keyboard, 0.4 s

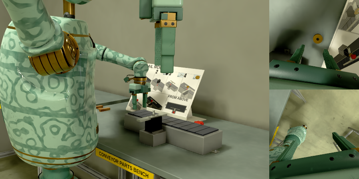R 53 52 568, 0 100 0, 2 0 -100, 110. L 33 374 1579, 1 100 -1, 74 0 67, 58. Base. Camera 442, 0 18 98, 100 -2 0

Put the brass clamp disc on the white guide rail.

L> a3 f26 w15 e4
